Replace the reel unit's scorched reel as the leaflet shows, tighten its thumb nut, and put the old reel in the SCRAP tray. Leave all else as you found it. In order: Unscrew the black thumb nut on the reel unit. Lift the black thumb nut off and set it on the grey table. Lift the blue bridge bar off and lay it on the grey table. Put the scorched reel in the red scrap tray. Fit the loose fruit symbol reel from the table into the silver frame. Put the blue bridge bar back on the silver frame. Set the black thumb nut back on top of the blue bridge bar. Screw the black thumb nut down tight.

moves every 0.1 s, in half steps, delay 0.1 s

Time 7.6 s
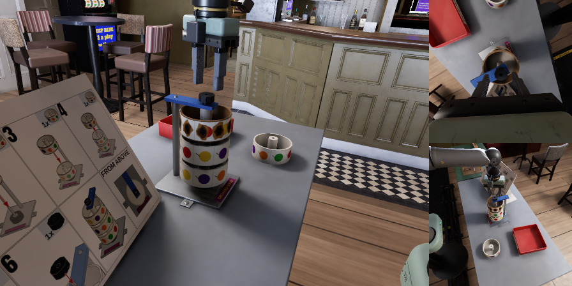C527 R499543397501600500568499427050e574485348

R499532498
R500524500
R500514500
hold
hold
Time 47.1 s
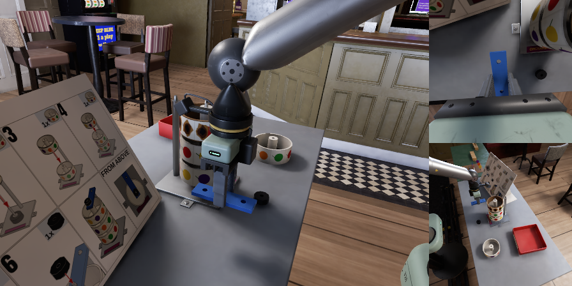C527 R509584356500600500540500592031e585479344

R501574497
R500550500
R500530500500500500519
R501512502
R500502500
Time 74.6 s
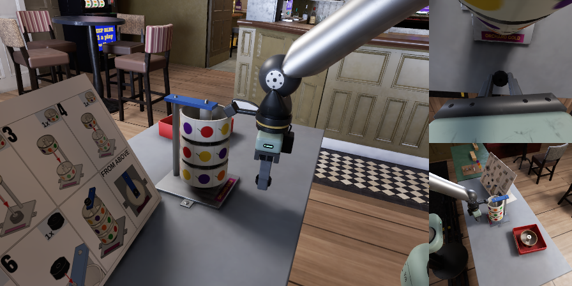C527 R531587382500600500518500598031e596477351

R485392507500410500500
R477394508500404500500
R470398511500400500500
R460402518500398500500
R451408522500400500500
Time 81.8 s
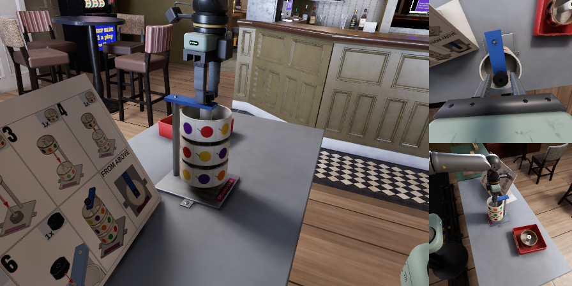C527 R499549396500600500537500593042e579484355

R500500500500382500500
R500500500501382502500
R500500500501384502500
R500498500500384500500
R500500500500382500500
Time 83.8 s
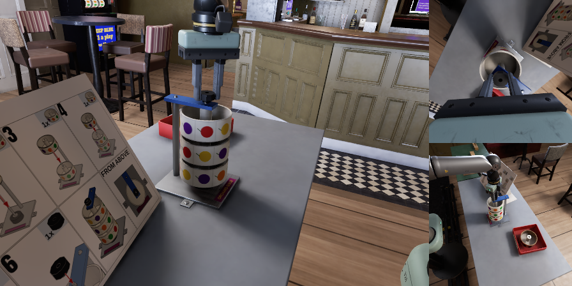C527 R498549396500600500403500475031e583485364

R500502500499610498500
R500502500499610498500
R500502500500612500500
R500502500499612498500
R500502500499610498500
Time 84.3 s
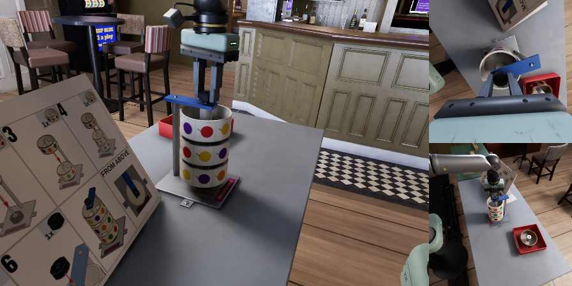C527 R498549396499600500431499572031e581485359

R500502500499610498500
R500502500499612498500
R500502500497612499500
R500502500498610501500
R500502500497610499500
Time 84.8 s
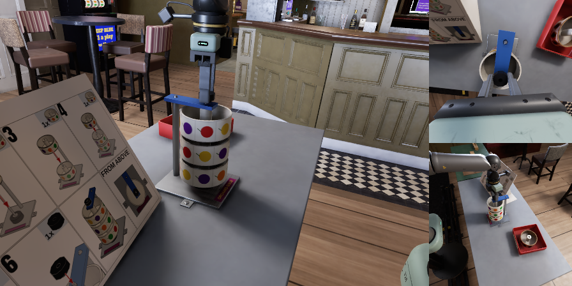C527 R498549396500600501529499596031e579484355

R500502500497612499500
R500502500498610501500
R500502500500610500500
R500502500498610501500
R500502500498612501500
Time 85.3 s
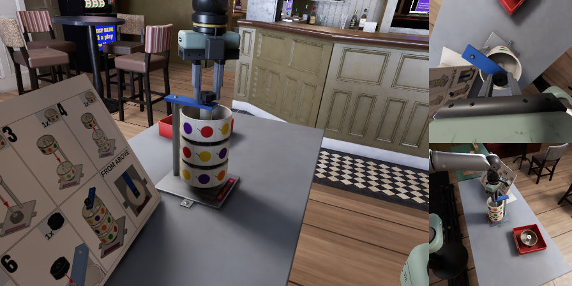C527 R499549396500600501597500523031e577485352

R499502498500612500500
R499502498500610500500
R499502498498610501500
R500502500498612501500
R500502500500610500500
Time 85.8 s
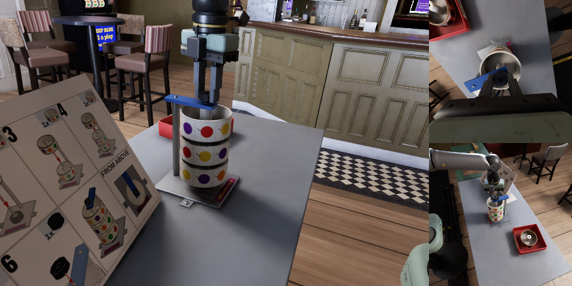C527 R499549396500600500567500426031e575485348

R499502498500608500500
R499502498498572501500
R500502500498528501500
hold
hold
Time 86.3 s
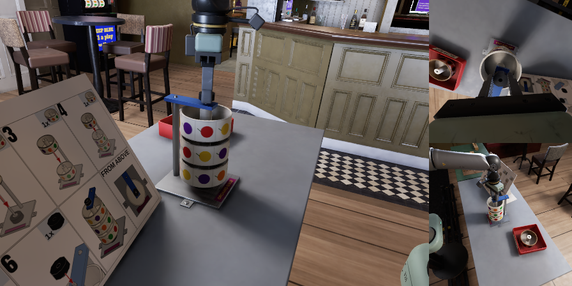C527 R499549396500600500499500400031e573486345

R499502498500500500512
hold
hold
R501500502
R501500502498480501500
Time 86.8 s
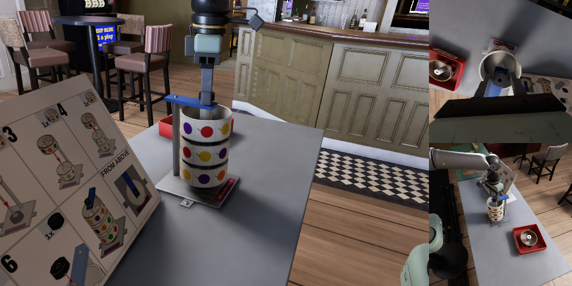C527 R499549396500600501498501400043e573486345

R500500500498436501500
R500500500500398500500
R500500500500384500500
R500498500500384500500
R500498500501384502500
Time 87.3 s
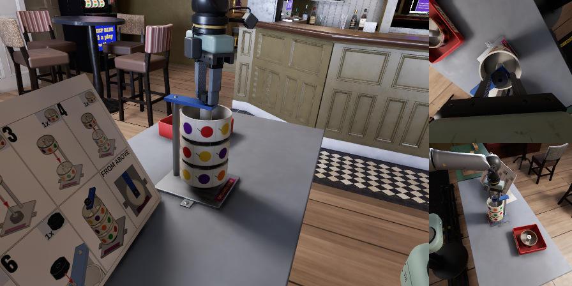C527 R499549396500600500560500420043e574485348

R500500500501384502500
R500500500500382500500
R500500500500382500500
R500500500500384500500
R500500500500384500500
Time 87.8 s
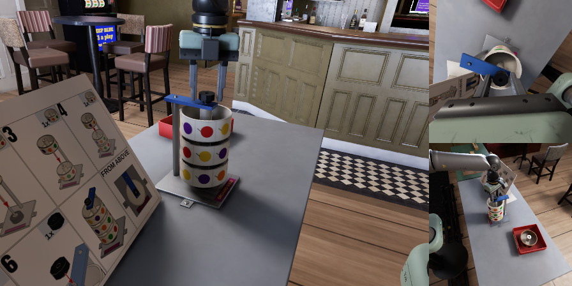C527 R499549396500600500598500519043e577484352

R498500501500384500500
R500500500500382500500
R500500500500382500500
R500500500500384500500
R500500500500384500500
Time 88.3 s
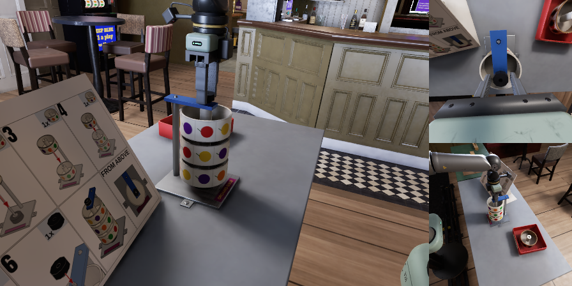C527 R498549396500600500526500597043e579485356

R500500500501382502500
R500500500501382502500
R500500500500384500500
R500502500500384500500
R500500500500384500500
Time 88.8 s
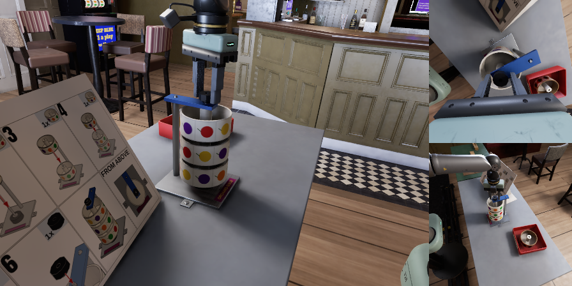C527 R498549396500600500425500566043e581485360

R502498499500382500500
R500500500500382500500
R500500500501384502500
R500500500499396503500
R501500502500426500500
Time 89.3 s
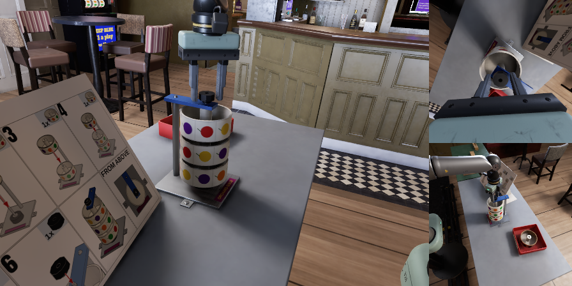C527 R498549396500600500408500461043e583485364

R500500500500460500460
R499500498500484500460
R500500500500496500463
hold
R500500500500518500500
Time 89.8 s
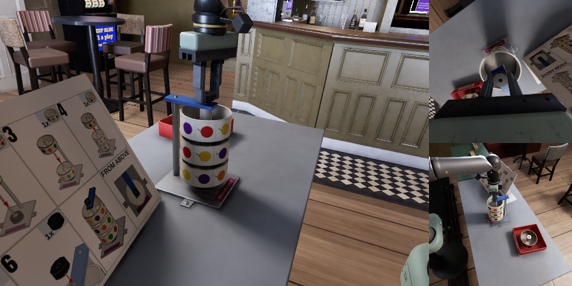C527 R499549396500600500429500430031e583486366

R500500500500562500500
R500500500500596500500
R500500500499608498500
R500500500499610498500
R500500500499612498500
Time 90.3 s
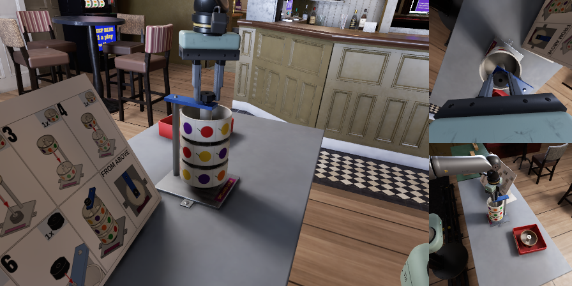C527 R498549396500600500401500485031e582485363

R500500500499612498500
R500500500499610498500
R500500500499610498500
R500500500499612498500
R500500500497612499500
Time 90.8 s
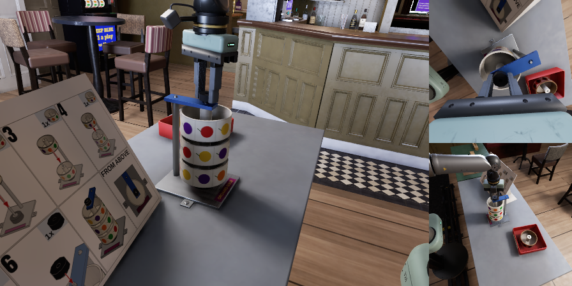C527 R498549396499600501438499579031e581484359

R500500500497610499500
R500502500497610499500
R502502499497612499500
R502502499497612499500
R502502499498610501500
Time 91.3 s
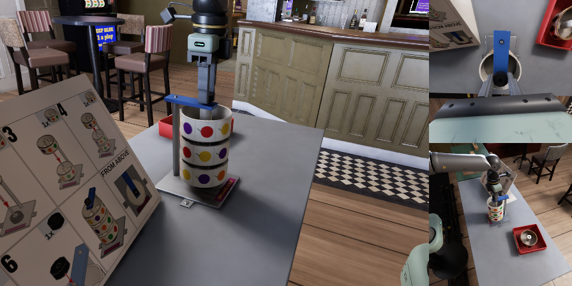C527 R498549396500600501538499592031e579484355

R502502499498610501500
R500502500498612501500
R499502498498612501500
R499502498498610501500
R499502498498610501500
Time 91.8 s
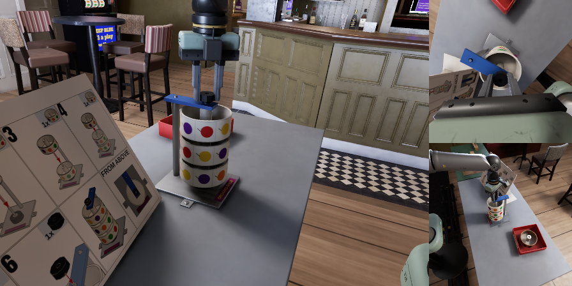C527 R499549397500600501599499512031e576485351

R499502498498610501500
R499502498498612501500
R499502498498612501500
R499502498498610501500
R499502498498610501500
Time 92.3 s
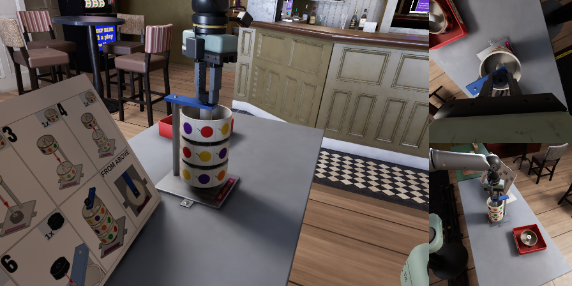C527 R499549396501600500559500419031e574485347

R497502499498594501500
R497502499498550501500
hold
hold
R497502499498500501512
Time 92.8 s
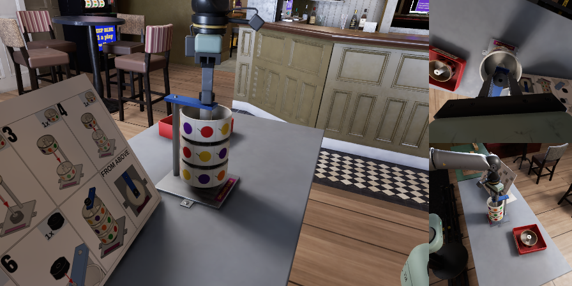C527 R499549396501600500499500400031e572486345

hold
hold
hold
R501500502500496500500
R500500500500460500500
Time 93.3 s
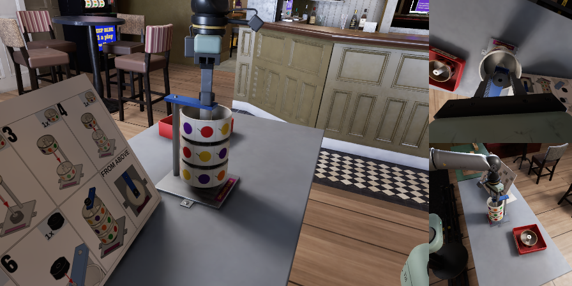C527 R498549396500600500498500400043e572486345

R500498500501412502500
R501498502501388502500
R503500501500384500500
R500500500500382500500
R499500498500384500500
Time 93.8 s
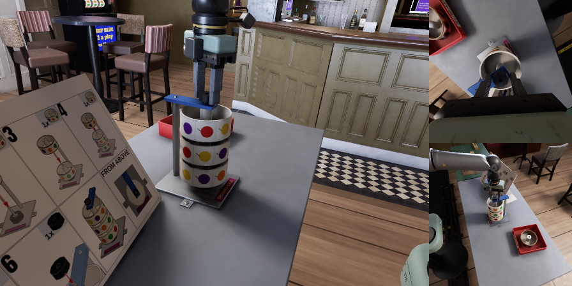C527 R499549396500600500569500427043e574485348

R500500500500384500500
R500500500500384500500
R500500500501382502500
R500500500501382502500
R500500500500384500500
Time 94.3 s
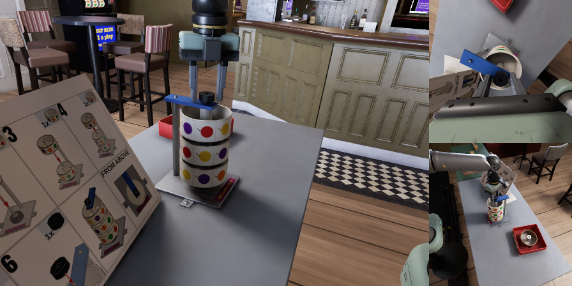C527 R498549396500600500595500530043e577485352

R500500500500384500500
R500500500500384500500
R500500500500382500500
R500500500500382500500
R500500500500384500500
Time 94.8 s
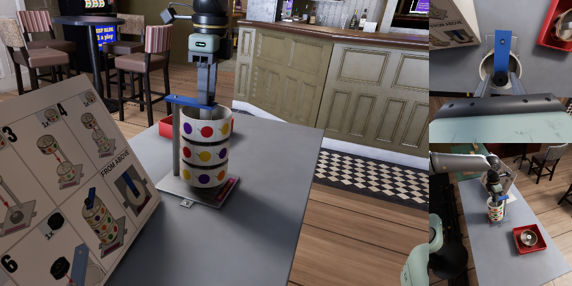C527 R498549396500600500515500599043e579484356

R500500500500384500500
R500500500501384502500
R500500500501384502500
R500500500500382500500
R500502500500382500500
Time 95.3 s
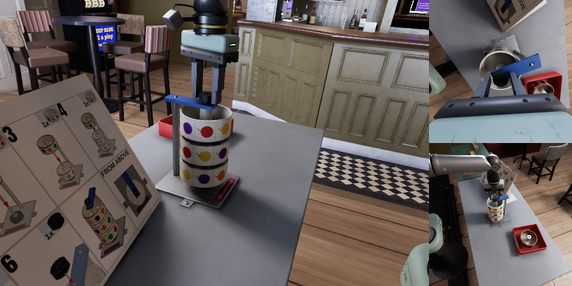C527 R498549396500600500418500557043e581485360

R503500501500384500500
R502498499501384502500
R498500501501384502500
R500500500500410500500
R500500500500444500460
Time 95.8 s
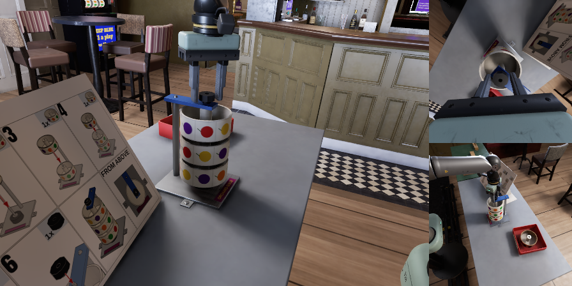C527 R498549396500600500412500452043e583485365

R500500500500474500460
R500500500500492500469
hold
R500500500500502500500
R500500500500538500500
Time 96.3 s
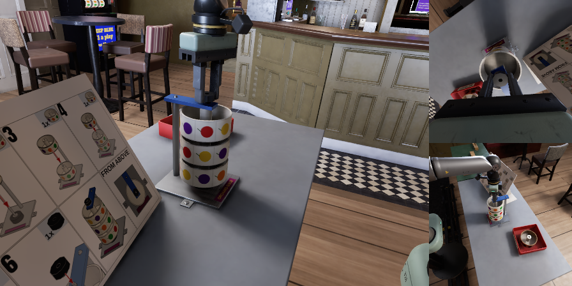C527 R498549396500600500428500430031e583486366

R500500500500584500500
R500500500500606500500
R500500500499610498500
R500500500499610498500
R500500500499610498500
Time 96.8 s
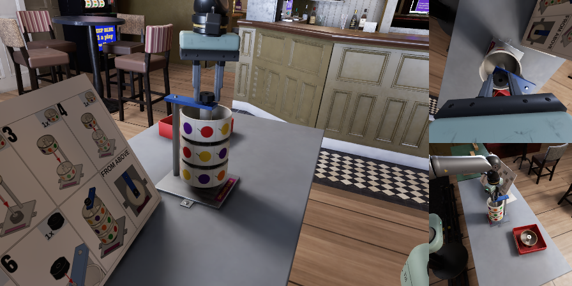C527 R498549396500600500400500496031e582485363

R500500500499612498500
R500500500497612499500
R500502500497610499500
R500502500497610499500
R500502500497612499500
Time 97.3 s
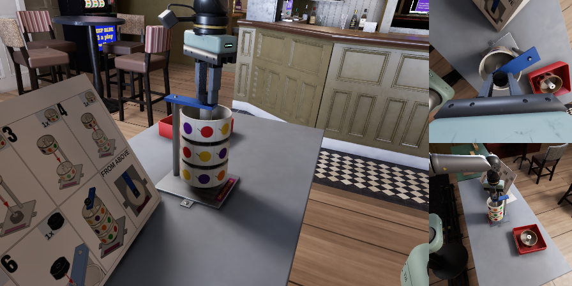C527 R498549396500600501447499585031e580484358

R500502500497612499500
R500502500497610499500
R500502500497610499500
R500502500498610501500
R500502500498612501500
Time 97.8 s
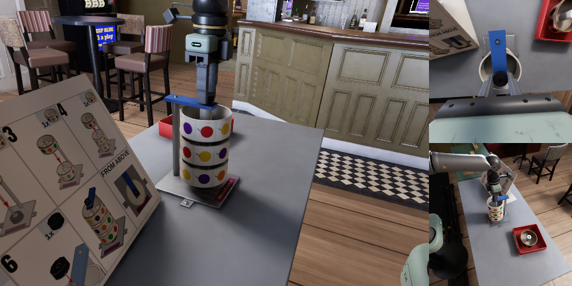C527 R498549396500600501548499588031e578484354

R500502500498612501500
R500502500498610501500
R500502500498610501500
R500502500498610501500
R500502500498610501500
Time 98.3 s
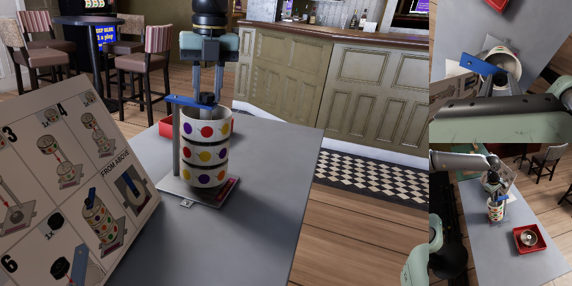C527 R499549396500600501600500501031e576485351

R500502500498612501500
R499502498500612500500
R499502498500610500500
R500502500500610500500
R500502500500608500500
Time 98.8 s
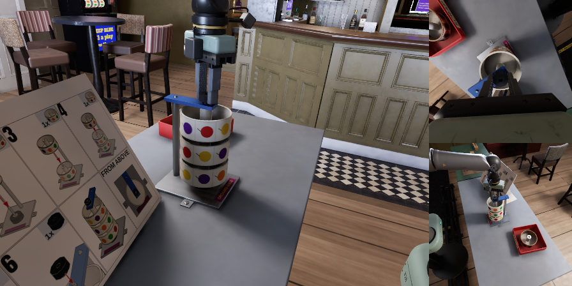C527 R499549396500600500550500414031e574485347

R500502500500572500500
R500502500500528500500
hold
hold
R500502500500500500512
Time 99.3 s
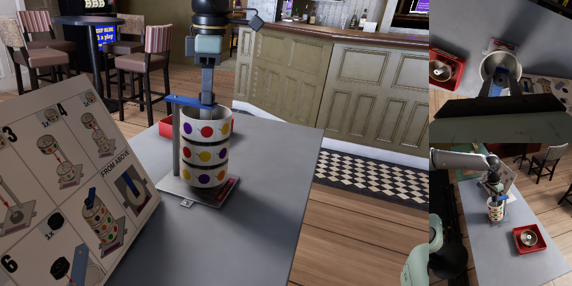C527 R499549396500600500499500400031e572486345

hold
hold
hold
R500500500500482500500
R500500500500440500500
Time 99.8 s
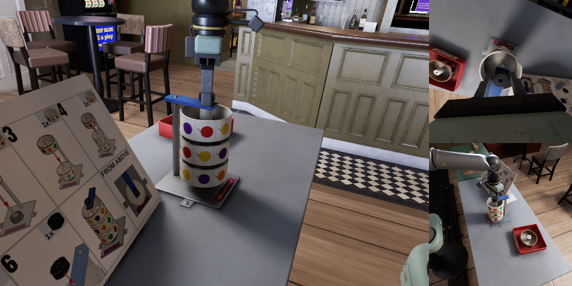C527 R499550396500600500498500400043e572486345

R500498500500406500500
R500498500500394500500
R500500500498392501500
R500500500498390501500
R500500500501390502500
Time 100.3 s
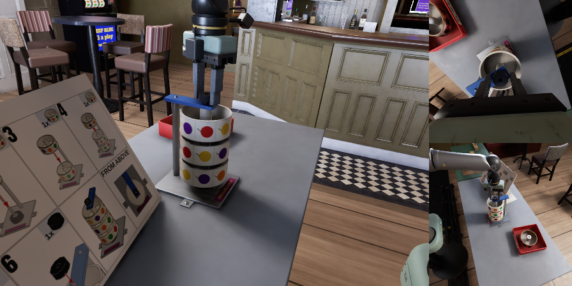C527 R499550396500600500572500430043e574485348

R500500500501392502500
R500500500500392500500
R498500501500392500500
R500500500500392500500
R500500500500390500500
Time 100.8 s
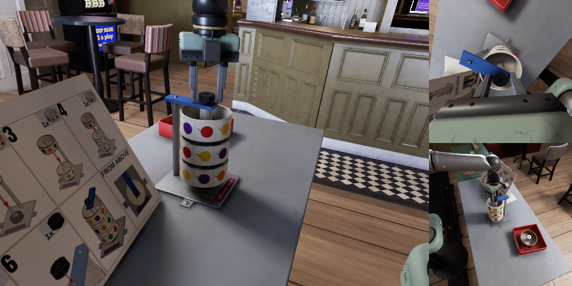C527 R498550396500600500596500527043e577485352

R500500500500392500500
R500500500500392500500
R500500500501392502500
R500500500501392502500
R500500500500390500500
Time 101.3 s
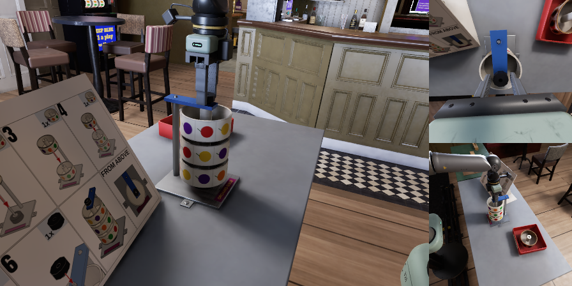C527 R498550396500600500526500597043e579484356

R500500500500390500500
R500500500500392500500
R500500500500392500500
R500500500500392500500
R500500500501392502500
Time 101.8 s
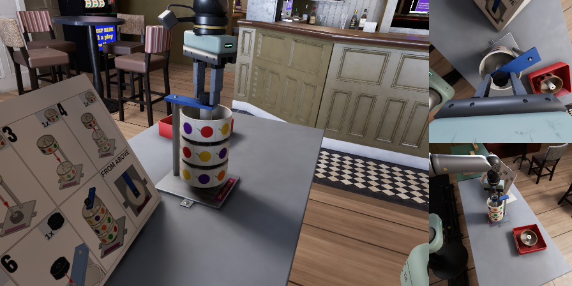C527 R498549396500600500430500571043e581485360

R502500499501392502500
R500500500500390500500
R500500500500390500500
R500500500500392500500
R500500500500406500500
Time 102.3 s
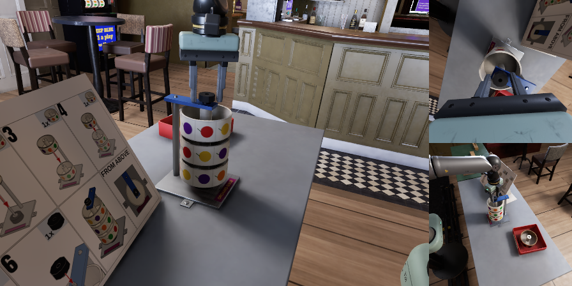C527 R498550396500600500403500476043e582485364

R500500500500436500500
R500500500498466501500
hold
R500500500500498500500
R500500500501500502460
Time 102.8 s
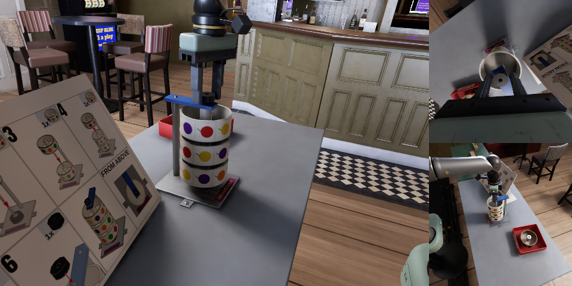C527 R498550396500600499428500430043e583486366

R500500500501500502460
R500500500500500500469
hold
R500500500500502500500
R500500500500536500500
R500500500499578498500
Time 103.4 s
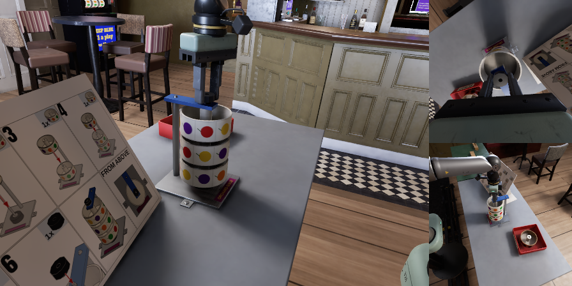C527 R498549396500600500428500431031e584486366

R500500500499598498500
R500500500499604498500
R500500500499604498500
R500500500499604498500
R500500500499604498500
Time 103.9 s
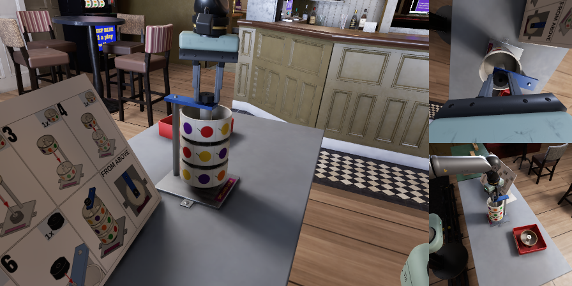C527 R498549396499600500401499511031e582485362

R500500500499604498500
R500500500497604499500
R500500500497604499500
R500500500497604499500
R500500500497604499500
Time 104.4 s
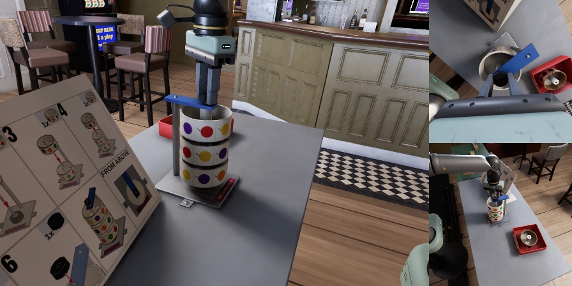C527 R498549396499600501455499589031e580484358

R500500500497604499500
R500500500497606499500
R500500500497604499500
R500500500498604501500
R500500500498604501500
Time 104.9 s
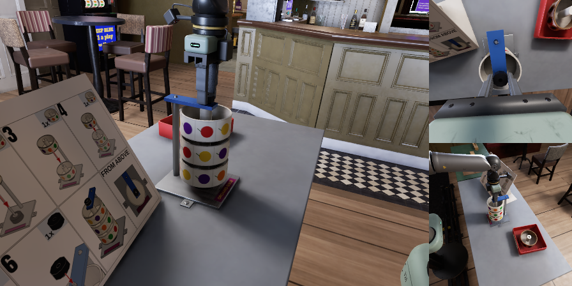C527 R498550396500600501550499586031e578484354

R500500500498604501500
R500500500498588501500
R500500500498568501500
R499500498498560501500
R499500498498558501500
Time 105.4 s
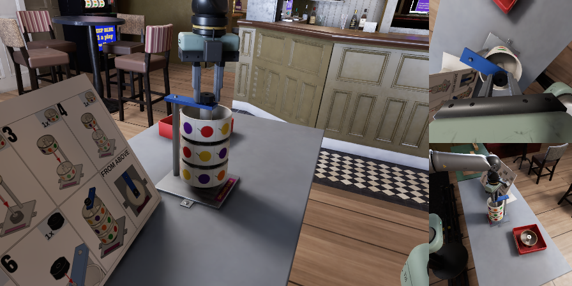C527 R499550396501600501598499519031e576485351

R499500498498556501500
R500500500498556501500
R500500500500546500500
R500500500500532500500
R500500500500526500500
